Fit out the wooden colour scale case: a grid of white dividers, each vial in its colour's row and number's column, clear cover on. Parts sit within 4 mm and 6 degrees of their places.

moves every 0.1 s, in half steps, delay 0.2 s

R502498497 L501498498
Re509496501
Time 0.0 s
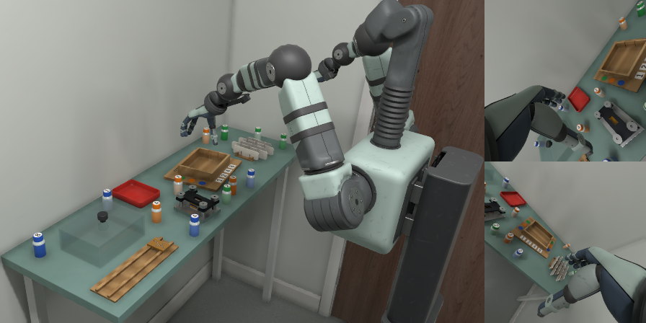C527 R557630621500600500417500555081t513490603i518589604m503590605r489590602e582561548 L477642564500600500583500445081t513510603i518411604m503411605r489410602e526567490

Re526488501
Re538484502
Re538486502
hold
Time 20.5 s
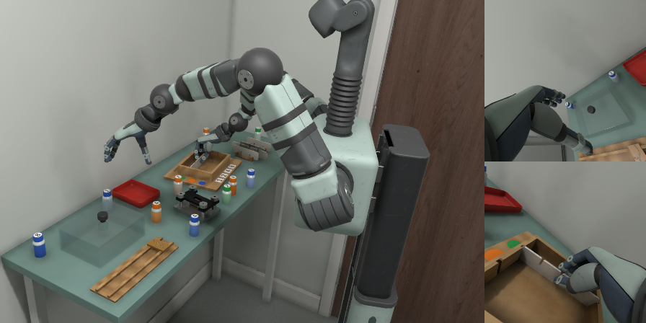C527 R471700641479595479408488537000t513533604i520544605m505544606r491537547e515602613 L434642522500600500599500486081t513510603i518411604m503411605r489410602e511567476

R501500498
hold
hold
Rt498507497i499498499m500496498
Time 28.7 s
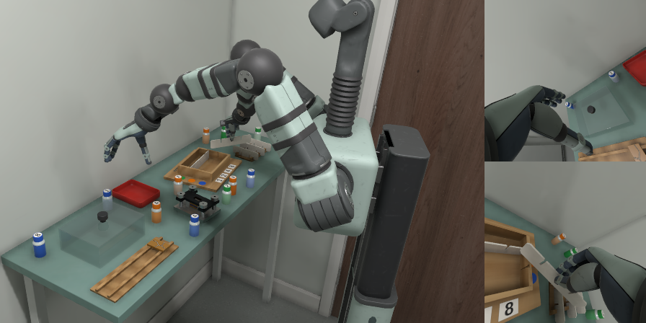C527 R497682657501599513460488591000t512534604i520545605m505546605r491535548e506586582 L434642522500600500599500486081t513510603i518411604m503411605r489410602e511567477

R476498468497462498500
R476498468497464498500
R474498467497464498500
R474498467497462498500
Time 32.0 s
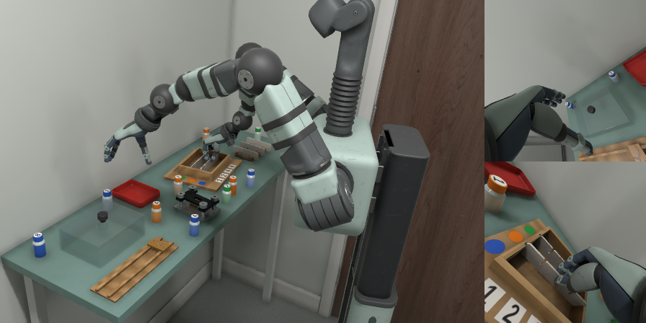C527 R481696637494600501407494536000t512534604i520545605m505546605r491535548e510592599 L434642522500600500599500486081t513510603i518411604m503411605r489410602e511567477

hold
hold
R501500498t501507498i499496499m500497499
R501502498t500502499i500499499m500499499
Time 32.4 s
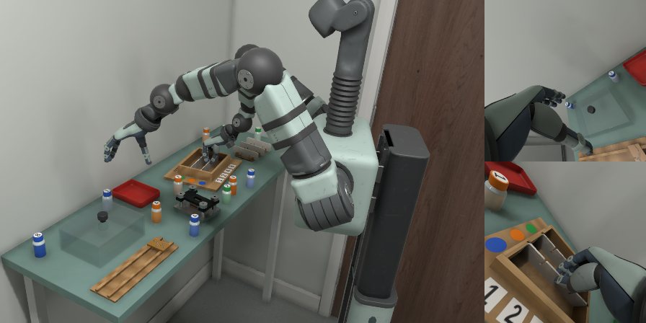C527 R480698637494600501407494536000t512534604i520545605m505546605r491536547e509593599 L434642522500600500599500486081t513510603i518411604m503411605r489410602e511567477

Rt500499500i500501500m500501500
hold
Rt500499500i500501500m500501500
R501496498t500499500i500501500m500501500
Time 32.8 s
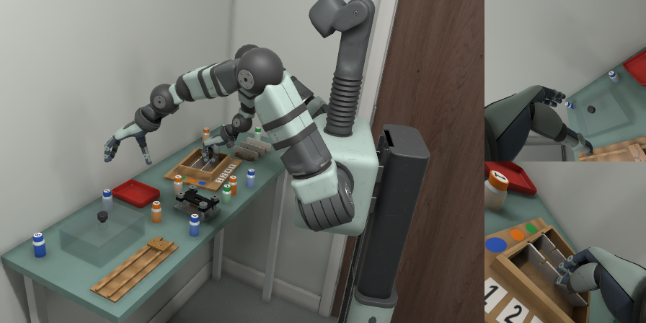C527 R480698637494600501407494536001t512533605i520546605m505547605r491536547e509593599 L434642522500600500599500486081t513510603i518411604m503411605r489410602e511567477

R503478500500502500500t500497500i500503500m500503500
R504458501500506500500t500494500i500506500m500506500r500499502
R513450509501518498500t501494500r500498505
R522452520501532498500t501496500m500503501r500498506
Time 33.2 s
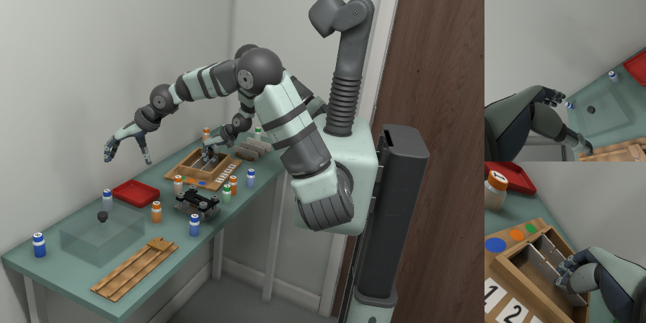C527 R480696637494600501407494537005t512531605i520548605m505549605r491536547e510590597 L434642523500600500599500486081t513510603i518411604m503411605r489410602e511567477

R530464531503538500500r500498505
R535478541503538500500r500499504
R538488546503538500500
R540494548503538500500
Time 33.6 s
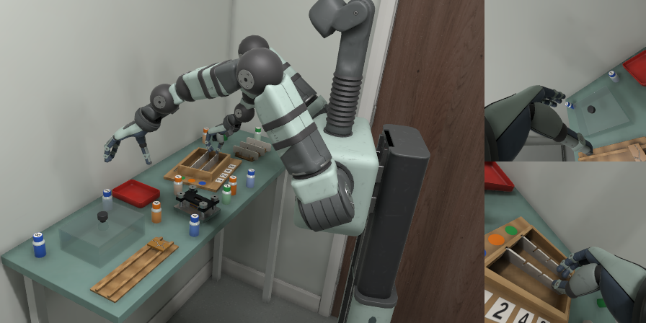C527 R485687643496600504418494557014t512526605i520553605m505553606r491534553e512584592 L434642522500600500599500486081t513510603i518411604m503411605r489410602e511567477

R541498546503538500500
R539498545503538500500r500500501
R539498545503538500500
R539498545503538500500
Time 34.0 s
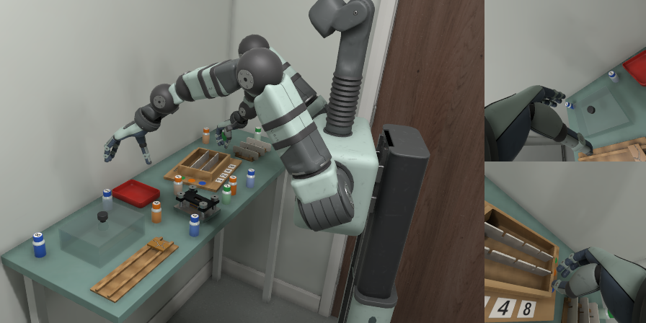C527 R492687652497600506434494575014t513526605i520553605m505553606r491533555e511584592 L434642523500600500599500486081t513510603i518411604m503411605r489410602e511567477

R539498545503538500500e488518504
R539498545503538500500e489518505
R539496545503538500500e493518510
R541498546502538501500e495518514
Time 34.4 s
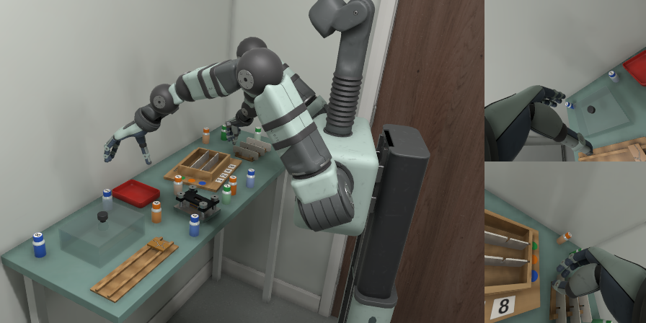C527 R502686664499600508461493592014t513526605i520553605m505553606r491533556e510588594 L434642522500600500599500486081t513510603i518411604m503411605r489410602e511567477

R539498545502538501500e497518518
R539498545503538500500
R539498545503538500500
R539498545504538501500
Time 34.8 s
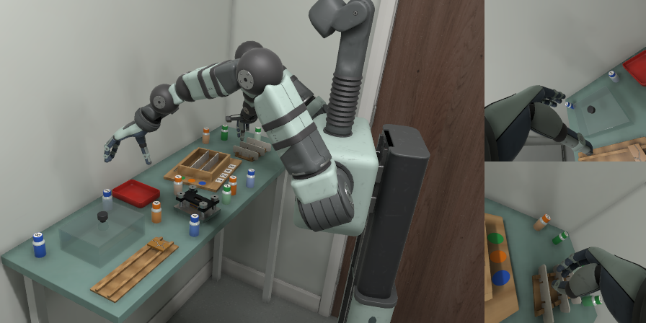C527 R510686674501600509489492599014t513526605i520553605m505553606r491533556e510591597 L434642522500600500599500486081t513510603i518411604m503411605r489410602e511567477

R539498545504538501500
R539500545503538500500
R539504545503538500500
R538512544504536501500
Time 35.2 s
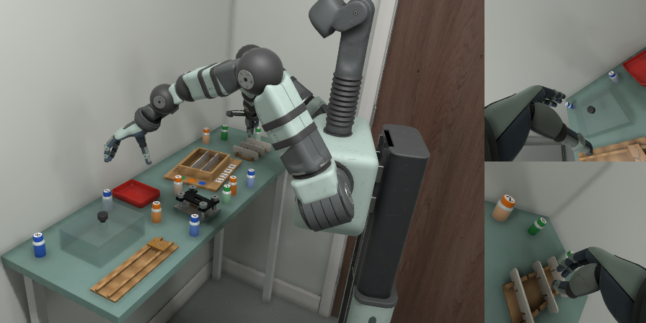C527 R518687684504599510517489598014t513526605i520553605m505553606r491533556e511595603 L434642522500600500599500486081t513510603i518411604m503411605r489410602e511567476

R531526536504536501500
R525536527503534502500
R516532516502526501500
R508524503502514501500
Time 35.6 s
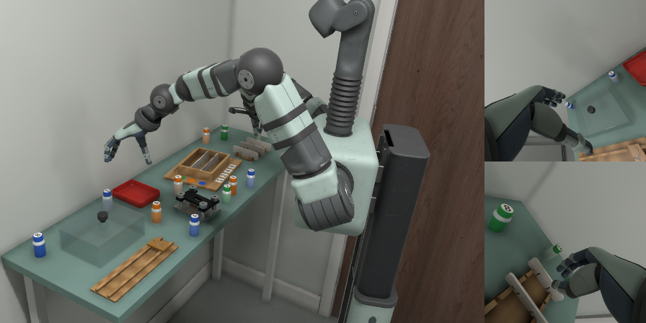C527 R525691694506599511543488589014t513526605i520553605m505553606r491533556e512603611 L434642523500600500599500486081t513510603i518411604m503411605r489410602e511567476

R502512497503506500500
hold
R501498498500500500500
hold
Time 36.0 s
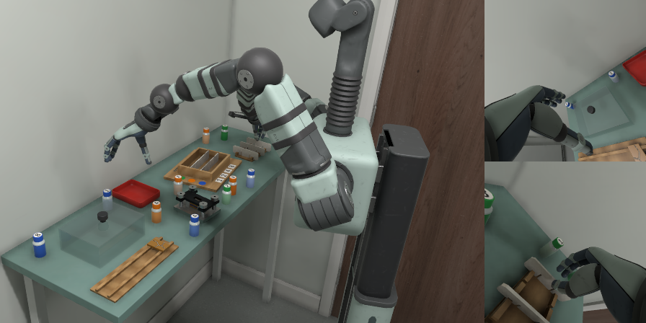C527 R526696695507599511552487584014t513526605i520553605m505553606r491533556e512607612 L434642523500600500599500486081t513510603i518411604m503411605r489410602e511567476

hold
R499504494500496500500
R497510490500494500500
R497510490
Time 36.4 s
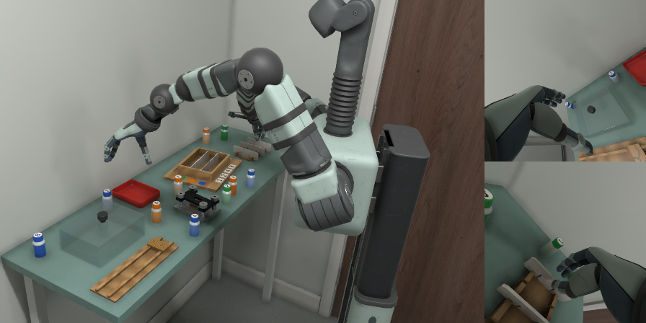C527 R526696695507599511552487584014t513526605i520553605m505553606r491533556e512607612 L434642522500600500599500486081t513510603i518411604m503411605r489410602e511567476

R499508492
hold
hold
hold
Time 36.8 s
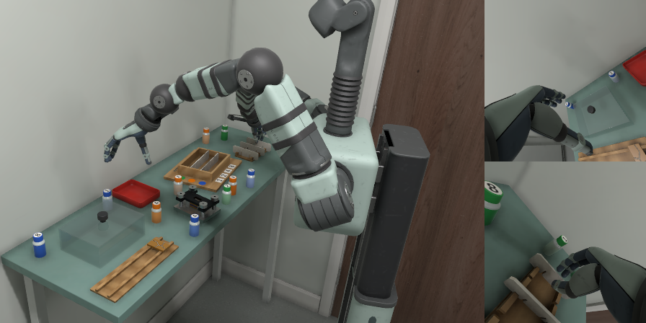C527 R525698694507599511550487586014t513526605i520553605m505553606r491533556e511608612 L434642522500600500599500486081t513510603i518411604m503411605r489410602e511567476

hold
Rt500502500i500498500m500497500
Rt500506500i500495500m500494500
Ri500495500
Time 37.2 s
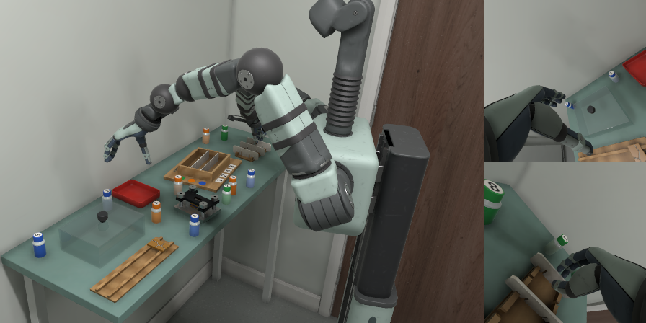C527 R525699694507599511550487586014t513526605i520553605m505553606r491533556e511608612 L434642522500600500599500486081t513510603i518411604m503411605r489410602e511567476

Rt500505500i500494500m500494500
Rt500505500i500494500m500500499
Rt500505500i500494500
R501496498t500502499i499498499m500498499
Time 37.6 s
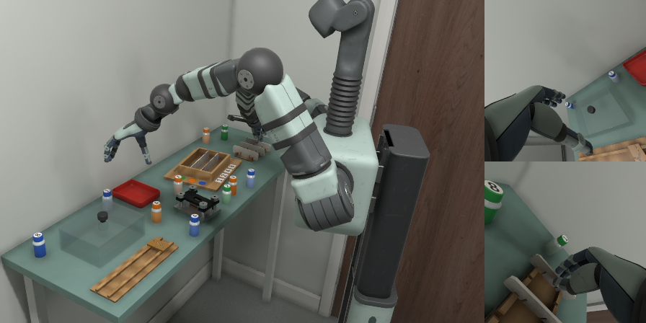C527 R525698694507599511550487586002t513532605i520547606m505546606r491533556e511608612 L434642522500600500599500486081t513510603i518411604m503411605r489410602e511567476

R501486498t501506497i498497498m500495499r500500499
R501472498t501510496i498495497m500493498r500500497
R502454497
R497440490t500506498
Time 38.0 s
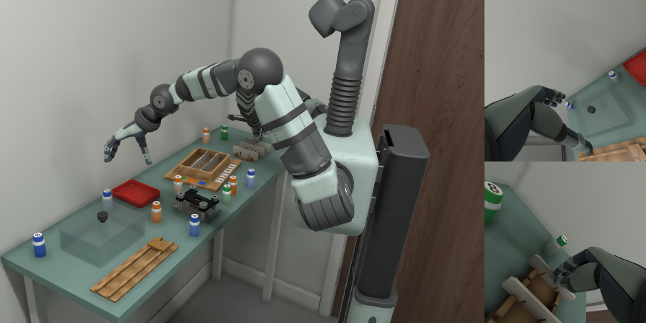C527 R525698694507599511550487586000t513533605i520545606m505545605r491533556e511607612 L434642522500600500599500486081t513510603i518411604m503411605r489410602e511567476

R475436470500498500500t501506498m500497499r500500498
R451444448500494500500r500500498e477460442
R433466431500492500500r500500498
R425488423500492500500r500500498
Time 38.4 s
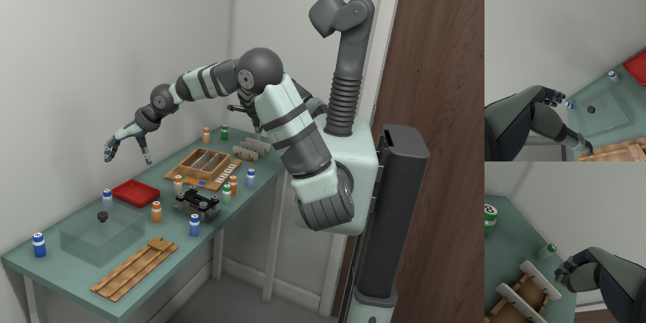C527 R522685690506599511549487586000t513537603i520543605m505543604r492534552e510596603 L435642523500600500599500486081t513510603i518411604m503411605r489410602e511567476

R423498419500492500500i499496499r500500498
R424498420500492500500t500501500i500499500m500499500r500501498
R424498420500492500500r500501499
R423498422500492500500r500501500
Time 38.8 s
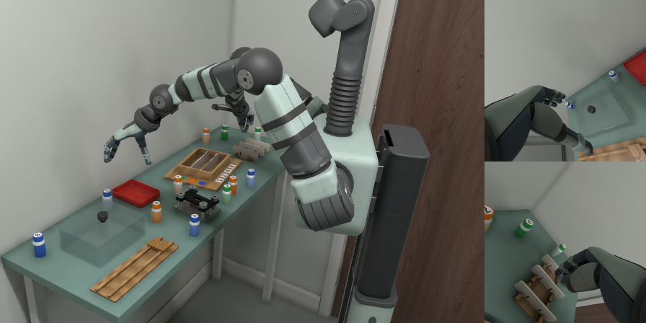C527 R505682674506599512543487589000t513537603i520543605m505543605r492534550e504593589 L434642522500600500599500486081t513510603i518411604m503411605r489410602e511567477

R423498422500492500500i499498499r500501501
R426500424500492500500
R438508435500492500500t500503499r500500501
R452516450500494500500i500498500
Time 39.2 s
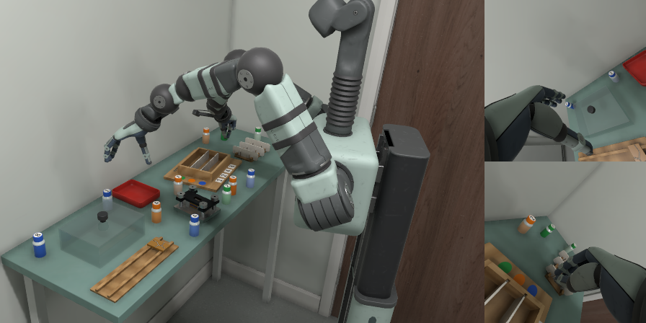C527 R489682657505599512538487592000t513536604i520543605m505543605r491535549e500593576 L434642522500600500599500486081t513510603i518411604m503411605r489410602e511567477

R471520468
R489518485
R499510494m500498499
R501502498
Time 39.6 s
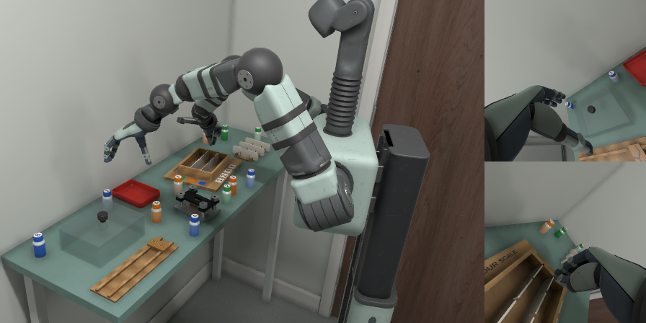C527 R480686648505599512535487593000t513536604i520543605m505543605r492535550e498596571 L434642522500600500599500486081t513510603i518411604m503411605r489410602e511567477

Re498506496
hold
hold
hold
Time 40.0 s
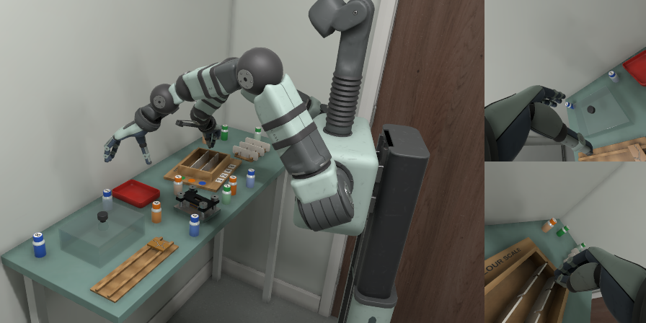C527 R479687648505599512535487593000t513536604i520543605m506542605r492535550e498597571 L434642522500600500599500486081t513510603i518411604m503411605r489410602e511567477

Rr500500501
hold
hold
hold
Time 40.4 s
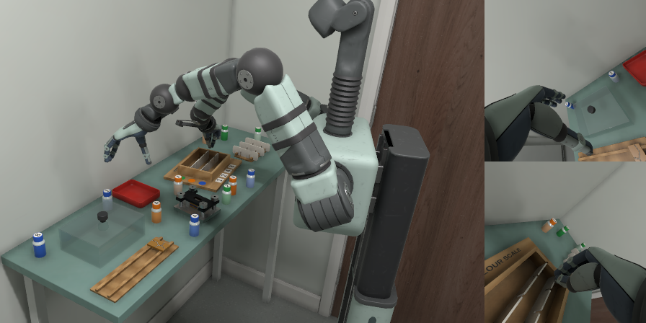C527 R479687648505599512535487593000t513536604i520543605m506542605r492535550e498597571 L434642522500600500599500486081t513510603i518411604m503411605r489410602e511567477

hold
hold
hold
hold
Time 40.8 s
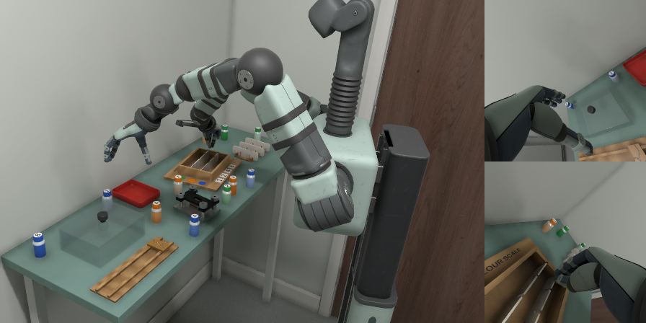C527 R479687648505599512535487593000t513536604i520543605m506542605r492535551e498597571 L434642522500600500599500486081t513510603i518411604m503411605r489410602e511567477

hold
R515496513
R533494530500502500500t500500499i500500499m500501500r500500501
R554496548499506502500t500495500i501506500m500506500r500499503
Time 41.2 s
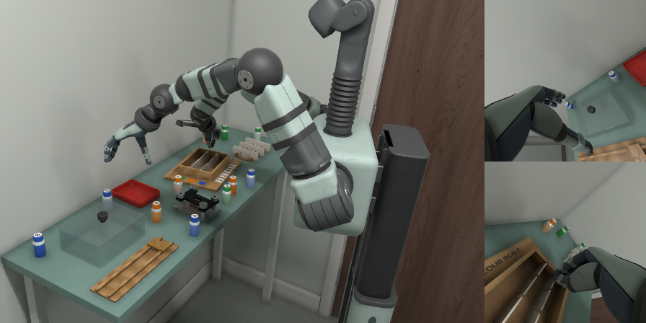C527 R479687648505599512535487593000t513536604i520543605m506542605r492535551e498597571 L434642522500600500599500486081t513510603i518411604m503411605r489410602e511567477

R568496563500508500500t500491500i501510500m500509500r500499504
R576498570500508500500i500509501m500509501
R579498572500508500500i499505500
R579498572500508500500
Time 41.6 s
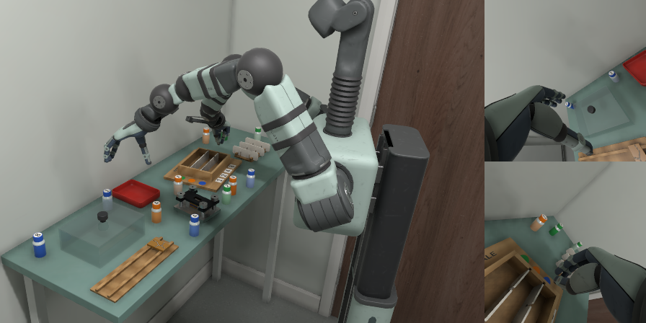C527 R489686658505599512538487592003t513532604i521548605m506547605r492534554e500596579 L434642522500600500599500486081t513510603i518411604m503411605r489410602e511567477

R576496573500508500500
R576496573502508501500e518516559
R576498570502508501500
R575506567500506500500
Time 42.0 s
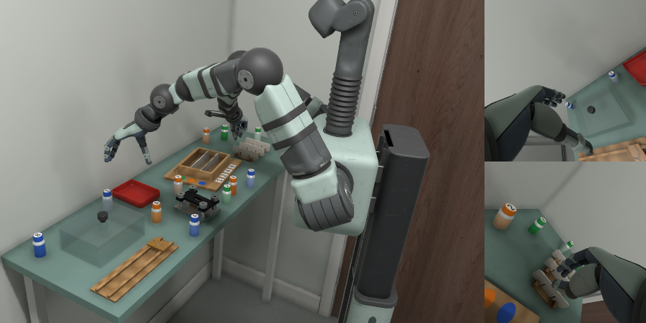C527 R506687674506599511543488589014t513527604i520552605m506553606r492534555e504596592 L434642523500600500599500486081t513510603i518411604m503411605r489410602e511567477

R568514563500506500500
R554526548501506498500
R534536531503506500500
R517534514
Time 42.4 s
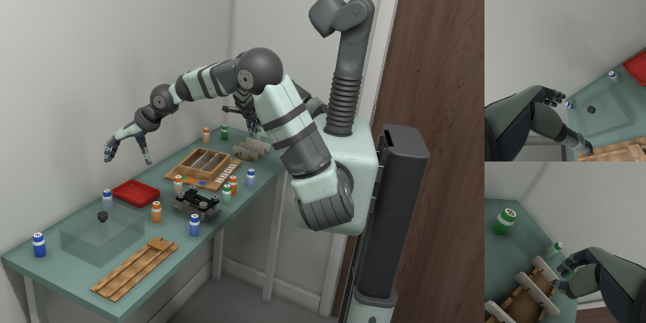C527 R521688689506599510548488587014t513526604i520553605m506553606r492534555e509600605 L434642522500600500599500486081t513510603i518411604m503411605r489410602e511567476

R508522503
R502510497
hold
hold
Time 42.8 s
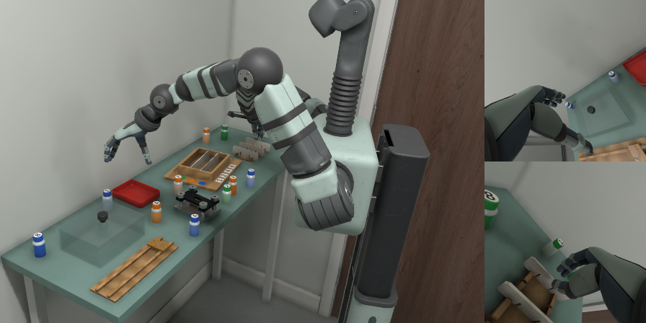C527 R525695694507599511550487585014t513526604i520553605m506553606r492534555e511606611 L434642523500600500599500486081t513510603i518411604m503411605r489410602e511567476

hold
R501508498
R498516499499498502500
R498518499
